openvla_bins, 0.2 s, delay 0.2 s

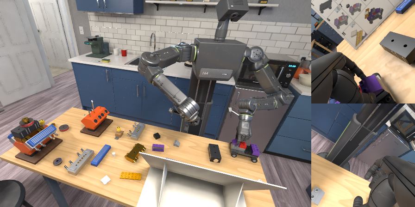R 171 127 811, -4 86 51, 54 -42 74, 22, tips 13 15 90, 14 63 91, 5 37 62, -8 34 55, -18 33 50. L 439 201 827, -3 86 50, 31 -47 82, 16, tips 13 -19 104, 13 -58 105, 5 -38 53, -8 -36 47, -18 -35 43. Base. Camera 1508, 4 -86 -51

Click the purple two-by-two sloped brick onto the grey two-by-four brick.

128 128 128 128 128 128 69 128 128 128 128 128 128 128 128 128 128 128 128 128 128 128 128 129 128 128 128 128 3 128 128 128 128 128 128 128 128 128 128 128 128 128 128 128 128 128 128
